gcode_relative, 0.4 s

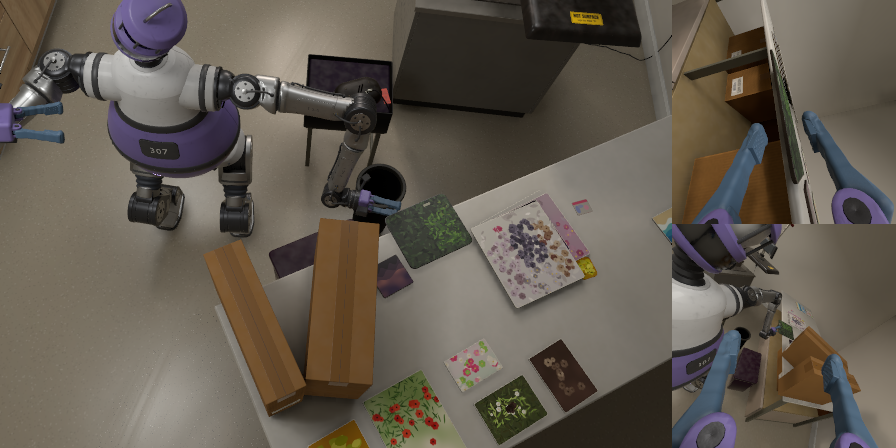R 348 -113 540, -29 92 -25, 86 37 35, 100. L 219 747 3, 15 99 0, 0 0 100, 45. Camera 1030 466 1671, -40 5 -91, -7 99 9

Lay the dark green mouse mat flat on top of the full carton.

T2 G91 G1 X19.5 Y21.4 Z0.2
